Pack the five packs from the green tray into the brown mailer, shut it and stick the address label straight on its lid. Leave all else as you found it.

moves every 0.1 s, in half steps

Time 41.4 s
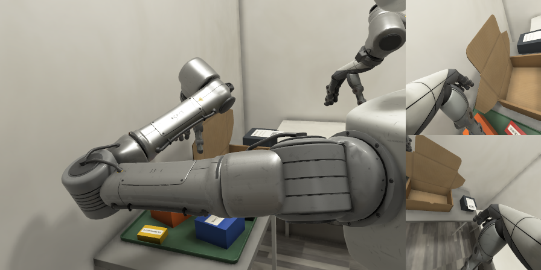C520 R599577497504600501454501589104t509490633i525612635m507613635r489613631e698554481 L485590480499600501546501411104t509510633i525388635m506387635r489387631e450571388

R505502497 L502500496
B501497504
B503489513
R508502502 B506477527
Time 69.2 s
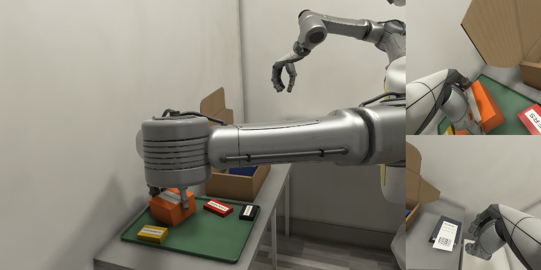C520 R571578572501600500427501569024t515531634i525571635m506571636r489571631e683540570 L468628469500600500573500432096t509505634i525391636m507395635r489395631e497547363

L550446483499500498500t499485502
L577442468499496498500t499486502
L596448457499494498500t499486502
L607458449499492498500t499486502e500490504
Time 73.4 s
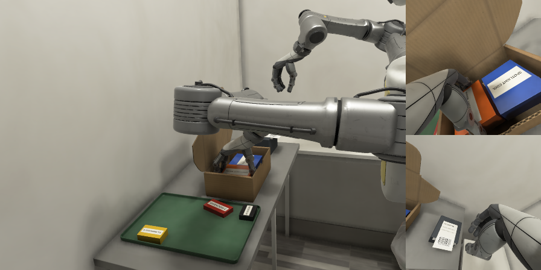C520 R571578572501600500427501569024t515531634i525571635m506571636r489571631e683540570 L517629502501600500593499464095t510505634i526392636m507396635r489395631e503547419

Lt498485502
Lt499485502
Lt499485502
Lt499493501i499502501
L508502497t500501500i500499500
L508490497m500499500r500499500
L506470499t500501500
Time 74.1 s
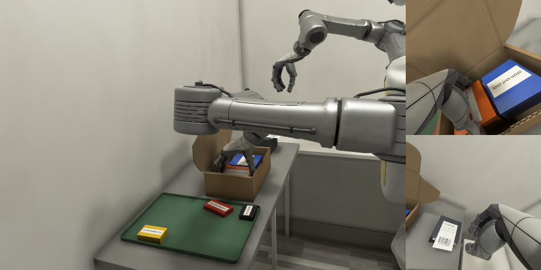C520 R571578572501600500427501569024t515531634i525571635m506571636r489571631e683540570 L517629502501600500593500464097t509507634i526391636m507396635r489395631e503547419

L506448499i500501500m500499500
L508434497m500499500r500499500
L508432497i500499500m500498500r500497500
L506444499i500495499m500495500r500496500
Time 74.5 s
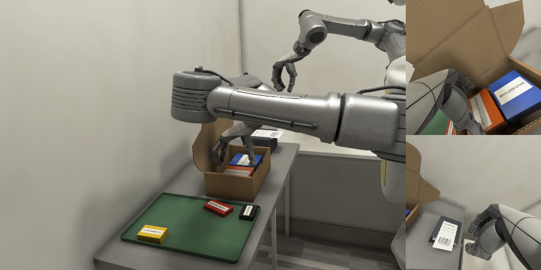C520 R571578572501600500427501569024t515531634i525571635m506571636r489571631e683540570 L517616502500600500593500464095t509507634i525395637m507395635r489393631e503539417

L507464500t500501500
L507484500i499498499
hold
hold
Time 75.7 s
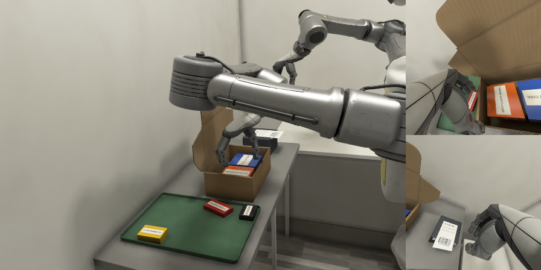C520 R571578572501600500427501569024t515531634i525571635m506571636r489571631e683540570 L519608484507600498598494517077t511496634i525402636m507402635r489405631e505531416

L514500444494444494500t501497500i500503500m500505500r500502500e506486506
L511508446492444495500i500499500m500501500e505488504
L508516448493444493500t500493500i500503500m500501500e500504504
L505522452493444493500t500500499i500500499e495518503
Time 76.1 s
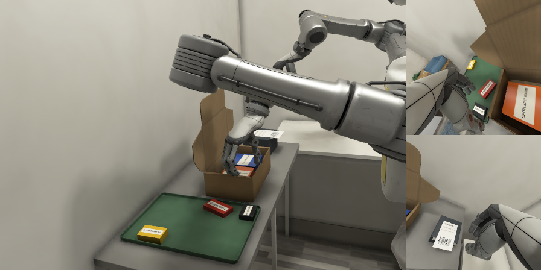C520 R571578572501600500427501569024t515531634i525571635m506571636r489571631e683540570 L520609473511599497584492554070t512492634i525404636m507406635r489406631e507523415

L503530456493442493500t500501500i500499500e490530504
L502536458494444494500t500502500i500501500e485548502
L500540462494448494500e477566498
L499544465496450493500e476572496
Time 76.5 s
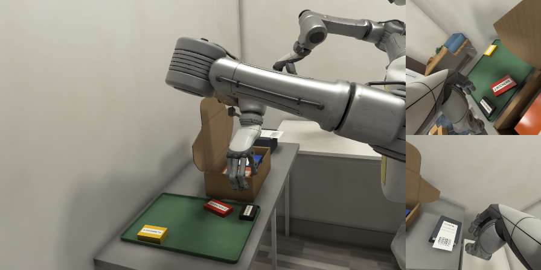C520 R571578572501600500427501569024t515531634i525571635m506571636r489571631e683540570 L520615464516599499555492583070t512492634i525406636m507406635r489406631e505526412

L500538474497460495500
L501528483498474497500
L504516491499488498500
hold
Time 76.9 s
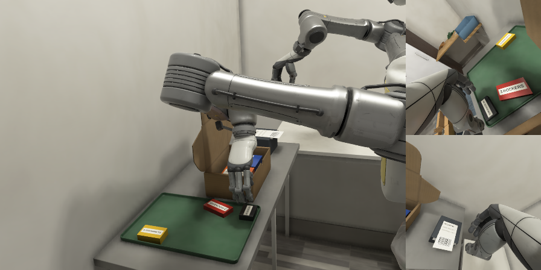C520 R571578572501600500427501569024t515531634i525571635m506571636r489571631e683540570 L519621460519598501536492593069t512492634i525407636m507406635r489406631e502531408

L504502500500500500500
hold
L504504500
L506520499
L506538499
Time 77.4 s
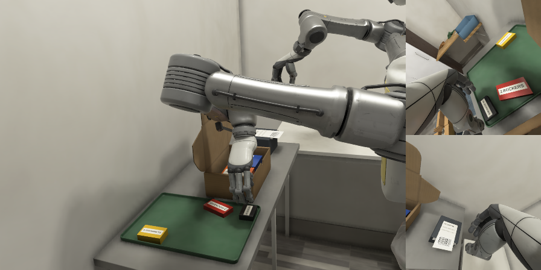C520 R571578572501600500427501569024t515531634i525571635m506571636r489571631e683540570 L519623460519598501536493593069t512492634i525407636m507406635r489406631e502532409

L504552500
L504558500
L504550500
L504538500
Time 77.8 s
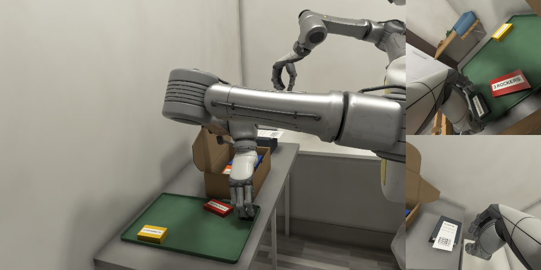C520 R571578572501600500427501569024t515531634i525571635m506571636r489571631e683540570 L519633460519598500536493593069t512492634i525407636m507406635r489406631e501539411

L504522500
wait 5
L503502498
hold
hold
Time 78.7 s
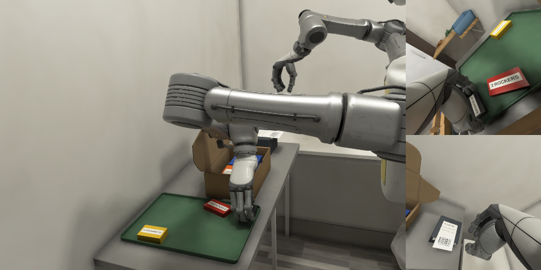C520 R571578572501600500427501569024t515531634i525571635m506571636r489571631e683540570 L519636460519598501536492593069t512492634i525407636m507406635r489406631e501541411

hold
L500502493t501497500i500503500m500504500r500503500
L498504485498500501500t501493500i500506500m500507500r500507500
L498506482492500503500t502490500i500509500m500510500r500510500
L499506487487500506500t500501500i500511500m500511500r500511500
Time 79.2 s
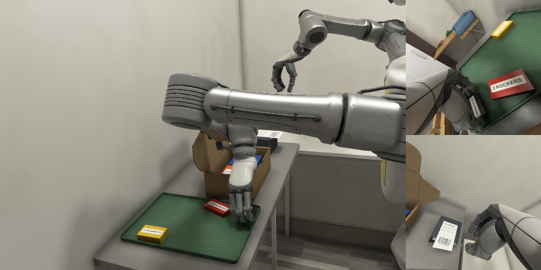C520 R571578572501600500427501569024t515531634i525571635m506571636r489571631e683540570 L518636458519598500536494593060t512488634i525411636m507411635r489411631e500541411

Lt500498500i500501500m500501500r500504500
L503504498497500502500t500492499i500501499m500499499r500502500
L505502497498500501500t501483498i500501499m500499499
Lt501486498i499507499m500503499
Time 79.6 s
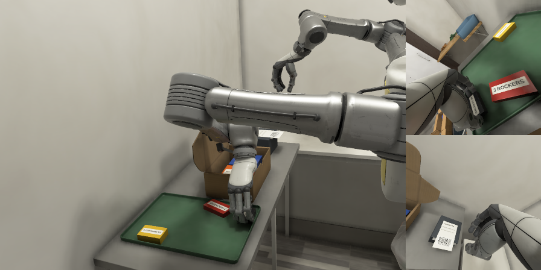C520 R571578572501600500427501569024t515531634i525571635m506571636r489571631e683540570 L518636457517598494536500593053t513483634i525414635m507414635r489418632e501541413

L504502500t500487499i499511499m500507499r500503499
Lt500488499m500508499
Lt500488499
Lt500486498i500508499m499505499
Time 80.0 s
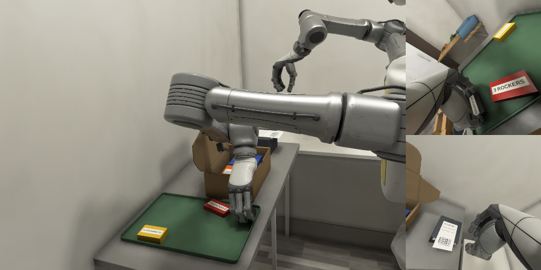C520 R571578572501600500427501569024t515531634i525571635m506571636r489571631e683540570 L518636457516598494536500593051t513484634i525417635m507416635r489420631e501541413

L504500500t500485498
L504482500t500485498
L506458501500504500500t500485498
L510434515500518500500t500485498
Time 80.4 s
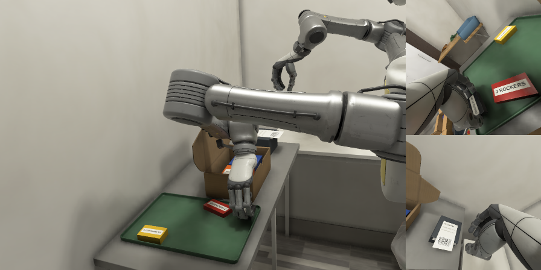C520 R571578572501600500427501569024t515531634i525571635m506571636r489571631e683540570 L518632457516598494537500593051t513484634i525417635m506416635r489420631e501538412

L514418534500532500500t500485498
L519414552500548500500t500485498e538446557
L522420564500558500500t500485498e549438566
L523436578500562500500t500485498e548460569
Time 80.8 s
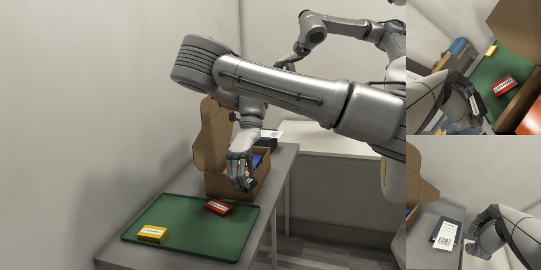C520 R571578572502600500427501569024t515531634i525571635m506571636r489571631e683540570 L520614467514598489565500576051t513484634i525417635m506416635r489420631e509522420

L521456586500562500500t500485498
L520480596502562499500t500485498
L518496604503562501500t500485498m500504499
L520506608503560501500t499485498
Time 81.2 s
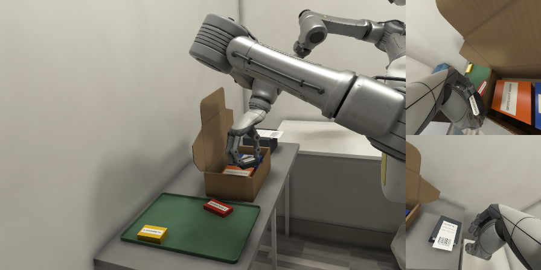C520 R571578572501600500427501569024t515531634i525571635m506571636r489571631e682540571 L523608487507598483592500540051t513484634i525417635m506416635r489420631e519516432

L522508611503562501500t499485498
L522510611503562501500t499485498
L520510610504562500500t499485498
L519510606503560498500t499485498e509568544
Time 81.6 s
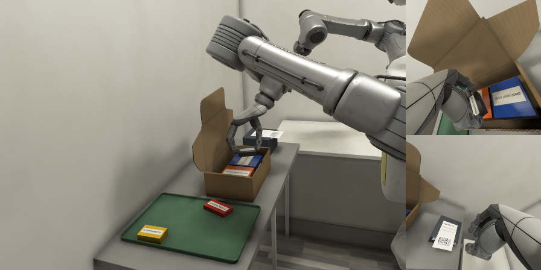C520 R571578572501600500427501569024t515531634i525571635m506571636r489571631e682540571 L526610511499598481600500495051t513484634i525417635m507416635r489420631e528518444

L518508597503556498500t499485498e504572540
L516508578504544500500t499485498
L512506554504532500500t499485498
L509506525504518500500t499485498
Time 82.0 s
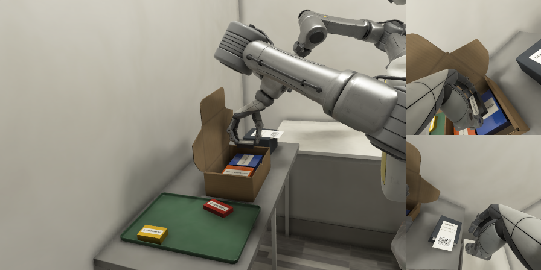C520 R571578572501600500427501569024t515531634i525571635m506571636r489571631e682540571 L529611528494598483593500463051t513484634i525417635m507416635r489420631e531522449

L504504507t499485498i499508499
L503502498502500499500t499485498
Lt499485498
Lt499485498
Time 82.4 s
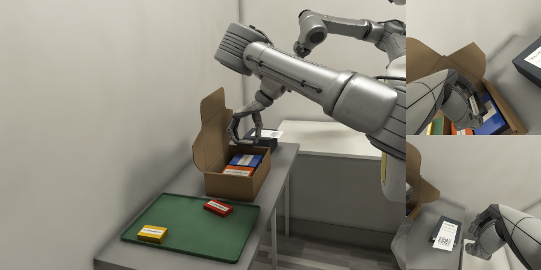C520 R571578572501600500427501569024t515531634i525571635m506571636r489571631e682540571 L528611529493598484592500460051t513484634i525417635m507416635r489420631e531522449

L506504499t499485498
L506516499t498485498
L508530497502498499500t498485498
L508538497t498485498
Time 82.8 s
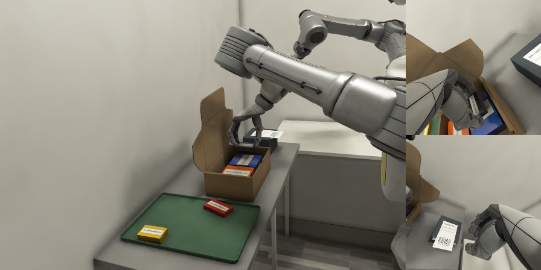C520 R571578572501600500427501569024t515531634i525571635m506571636r489571631e683540571 L528615529493599484592500461051t513484634i525417635m507416635r489420631e531524450

L508540497t498485498
L508534497t498485498
L506526499t498485498
L506514499t498485498
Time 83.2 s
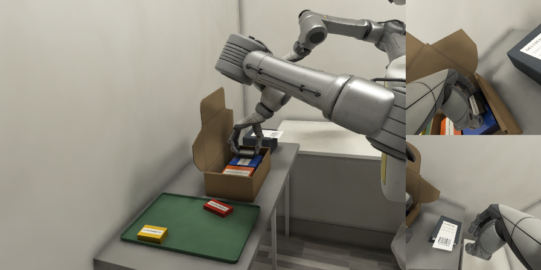C520 R571578572501600500427501569024t515531634i525571635m506571636r489571631e683540571 L529622529493599484592500461051t513484634i525417635m507416635r489420631e531528451

Lt498485498
Lt498485497
Lt498485497
Lt498489499i499506500m500503500
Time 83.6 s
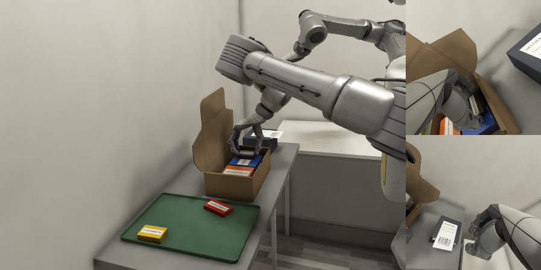C520 R571578572501600500427501569024t515531634i525571635m506571636r489571631e683540571 L529622529493599485592500461051t513483634i525416635m507416635r489420631e531529452

Lt499497500i500502500m500501500
Lt500501500i500500499m500500499r500499500
Li500500499m500500499
Lt500501500i500499500m500499500r500498500
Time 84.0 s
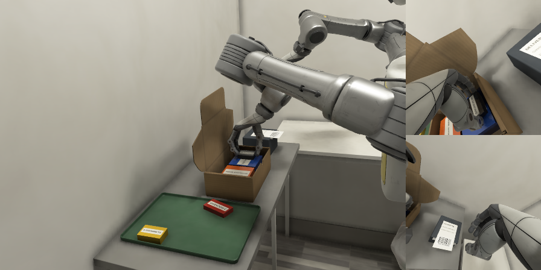C520 R571578572501600500427501569024t515531634i525571635m506571636r489571631e683540571 L529622529494599485592500461054t513486634i525415635m507415635r489420631e531529452

Lm500499500r500498500
Lt500502500i500497500m500497500r500496500
Lt499504500i500495500m500494500r500492500
Li500495500r500491501
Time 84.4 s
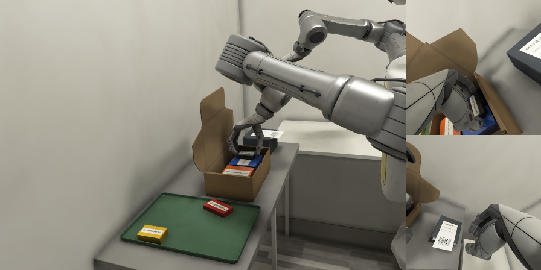C520 R571578572501600500427501569024t515531634i525571635m506571636r489571631e683540571 L529622529494599485592500461061t512488634i525411635m507410635r489413631e531529452

hold
hold
hold
L505498497
L505482497
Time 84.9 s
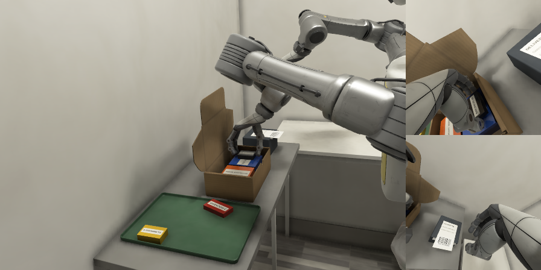C520 R571578572501600500427501569024t515531634i525571635m506571636r489571631e683540571 L528621529493599484592500461065t512490634i525409635m507409635r489409632e531528452

L506462499
L508452497
L508456497
L506474499
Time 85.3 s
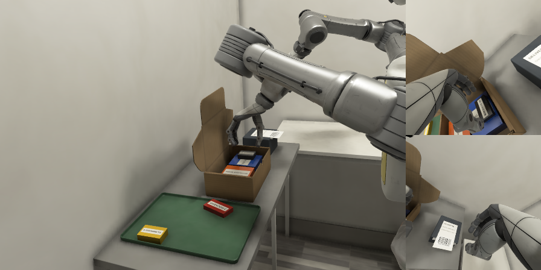C520 R571578572501600500427501569024t515531634i525571635m506571636r489571631e683540571 L529612529493599485592500461065t512490634i525409635m507409635r489409632e531523450

hold
hold
L505500497
L506500494i500499500m500499500r500498500
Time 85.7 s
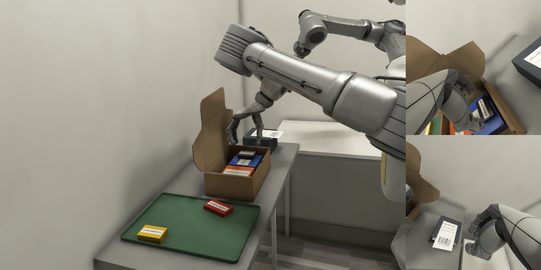C520 R571578572501600500427501569024t515531634i525571635m506571636r489571631e682540571 L528612529494599484592500461065t512490634i525409635m507409635r489409632e531523449

L504500476498500501500t499504500i500495500m500496500r500495500
L500500455t499507500i500492500m500492500r500492500
L496500427497498499500t499507500i500493500r500493500
L494502404496498500500
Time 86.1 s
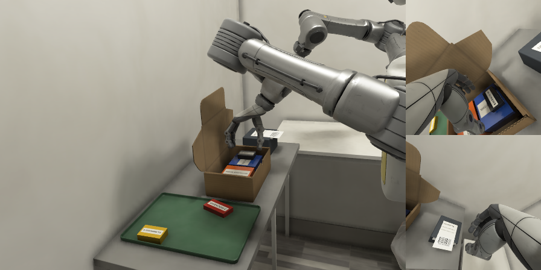C520 R571578572501600500427501569024t515531634i525571635m506571636r489571631e682540571 L527612520493598484592500461078t511496634i525402635m507402635r489401632e527520444

L494502393
L494502388496498500500
L495502387493498500500
R515498509 L494504386493498500500
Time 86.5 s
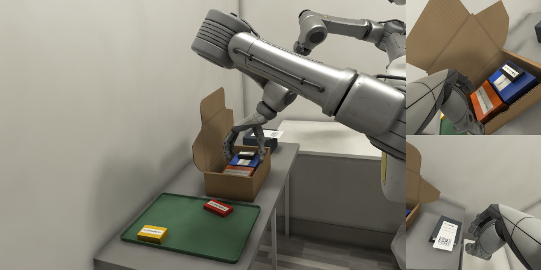C520 R571578572501600500427501569024t515531634i525571635m506571636r489571631e683540570 L524612497492598482592501462081t511498634i525401635m507401635r489400632e520514431

L488504387493498500500
L479506391494498501500
L461508400494498501500
L444512410491498501500
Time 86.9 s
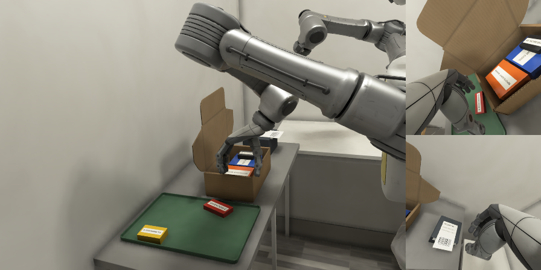C520 R571578572501600500427501569024t515531634i525571635m506571636r489571631e682540571 L516613473491597478593501463081t511498634i525401635m507401635r489400632e512511415

L425516426491496501500
L413518441
L407518450496498500500
L404518452495498503500
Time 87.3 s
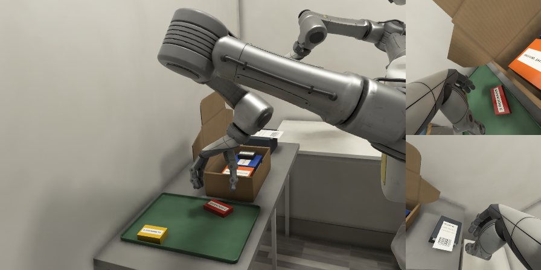C520 R571578572501600500427501569024t515531634i525571635m506571636r489571631e682540571 L499616462491596475593499464081t511498634i525401635m507401635r489400632e506513397

L401518456495498503500e473546458
L404518456e477548467
L407516457496500500500
L410518455494500501500
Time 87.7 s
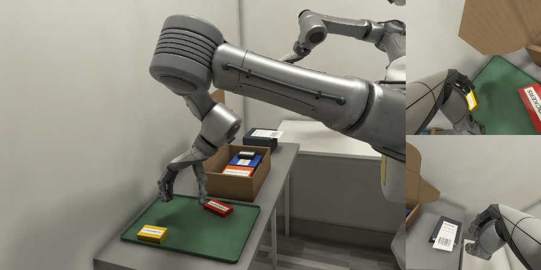C520 R571578572501600500427501569024t515531634i525571635m506571636r489571631e683540571 L475620451490595470593498464081t511498634i525401635m507401635r489400632e504515383

L410520455
L418518459497500502500
L439514467
L462510477
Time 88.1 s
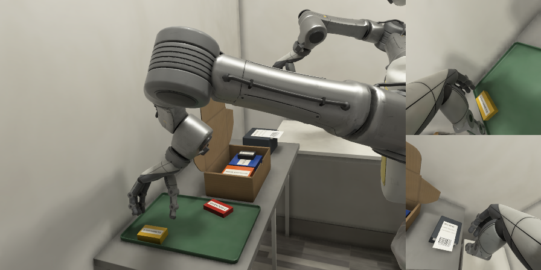C520 R571578572501600500427501569024t515531634i525571635m506571636r489571631e683540570 L458623444489594468594499465081t511498634i525401635m507401635r489400632e502519375

L488506489498502501500
hold
hold
hold
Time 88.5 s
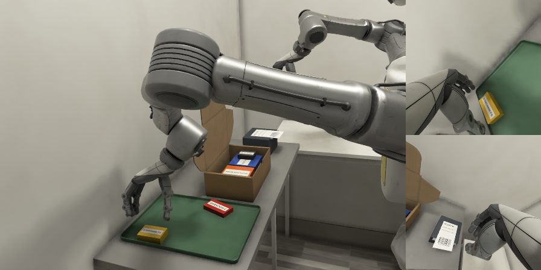C520 R571578572501600500427501569024t515531634i525571635m506571636r489571631e683540570 L455622443488594468594500465081t511498634i525401635m507401635r489400632e502520374

L517524497
L517544497
L517558497
L516558499
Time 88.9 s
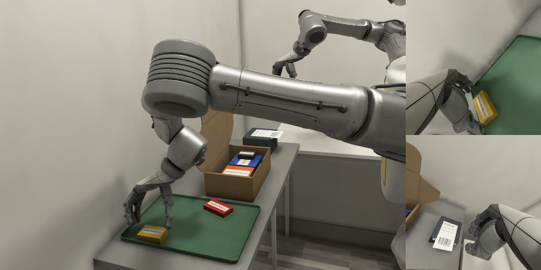C520 R571578572501600500427501569024t515531634i525571635m506571636r489571631e683540571 L455629443488594468594500465081t511498634i525401635m507401635r489400632e500523376

L517552497
L518540496
L518524496
L519512497
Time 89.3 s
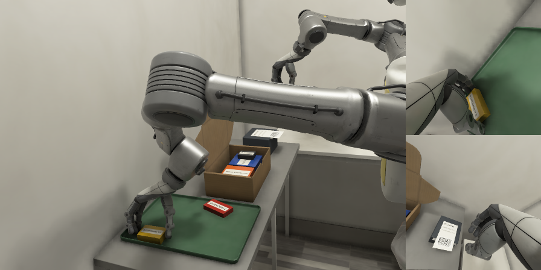C520 R571578572501600500427501569024t515531634i525571635m506571636r489571631e683540570 L455636443488594468594500466081t511498634i525401635m507401635r489400632e499528379

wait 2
Lt500499500i500502500m500502500r500501500
Lt501495500i500506500m500505500r500504500
Lt501492500i500509500m500509500r500508500
Lt502490500i500510500m500511500r500510500
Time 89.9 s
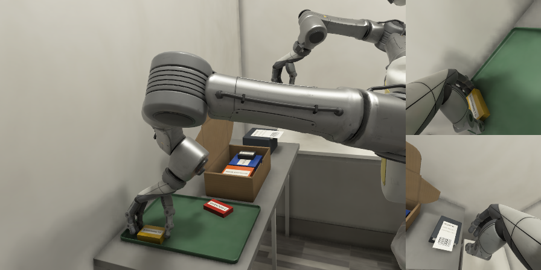C520 R571578572501600500427501569024t515531634i525571635m506571636r489571631e683540570 L455636443488594468594500466071t511493634i525406635m507405635r489404632e499528379

Lt502491500i500505500m500505500r500510500
Lt500501500i500501500m499500500r500504500
Lt500495500i500503500m500501500r500504500
Lt500490500i499506500m500503500
Lt501485499i499508499m500504499
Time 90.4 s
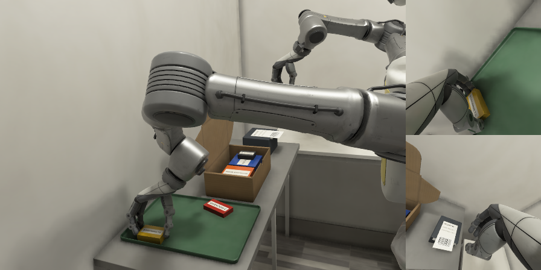C520 R571578572501600500427501569024t515531634i525571635m506571636r489571631e683540570 L455636443488594468594500466065t512491634i525410635m507409635r489413632e499528379

Lt501485499
R518498510 Lt501485499i500509500m500505500r500503500
Lt500485499
Lt500485499m500506500
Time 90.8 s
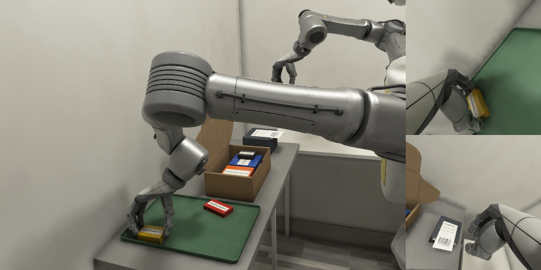C520 R571578572501600500427501569024t515531634i525571635m506571636r489571631e683540570 L455636443488594468594500466063t512489634i525411636m507410636r489415632e499528379

L520504494t500485499i499509499
L521490496t500485499m500505499
L525470498t500485499
L544456506t500485499r500499500
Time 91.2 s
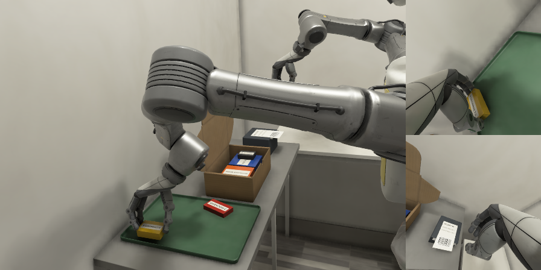C520 R571578572502600500427501569024t515531634i525571635m506571636r489571631e683540570 L456631444488594468594500466063t512489634i525411635m507410636r489416632e499526378

L568450514t500485499
L592458522t500485499e501500561
L606470530t500485499
L610476532497502499500t500485499
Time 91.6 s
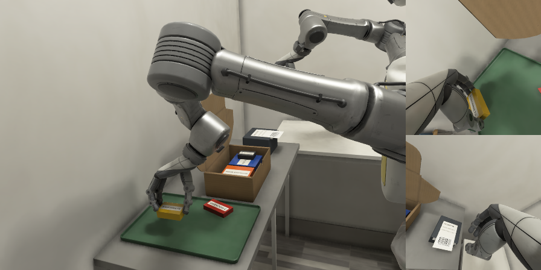C520 R571578572501600500427501569024t515531634i525571635m506571636r489571631e683540570 L472622449488594469594501465063t512489634i525411635m507410636r489415632e502518381

L607476532t500485499
L607474532499502498500t500485499
L607476532t500485499
L604476538499502498500t500485499
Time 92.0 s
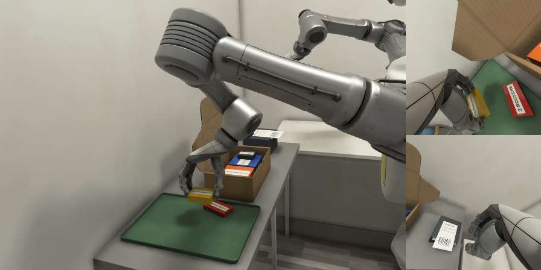C520 R571578572501600500427501569024t515531634i525571635m506571636r489571631e683540570 L492616456487594469593501464063t512489634i525411635m507410636r489415632e505513392

L597478550t500485499
L588482565t500485499
L577486577499500498500t500485499e515528599
L563492588499502498500t500485499
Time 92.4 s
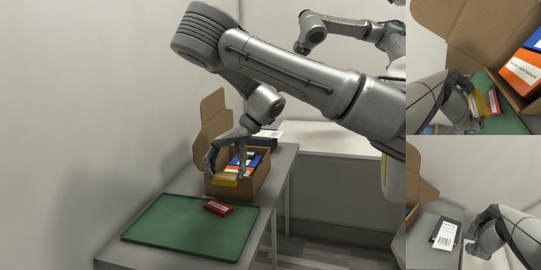C520 R571578572502600500427501569024t515531634i525571635m506571636r489571631e683540571 L509612471486594468593501463063t512489634i525411635m507410636r489415632e511510410

L551496596t500485499
L540500598t500485499
L537502600t500485499
L534502599502502499500t500485499
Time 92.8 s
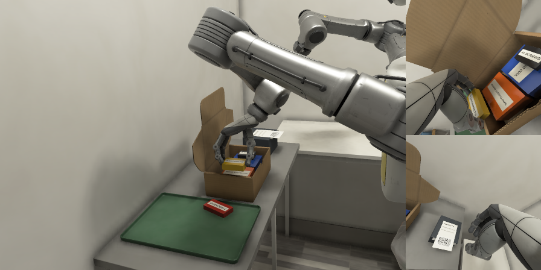C520 R571578572502600500427501569024t515531634i525571635m506571636r489571631e682540571 L516611492487594468593500462063t512489634i525411635m507410636r489415632e518513428

L535500601t500485499
L532500596502502499500t500485499
L529500588t499485499
L524502568t499485499
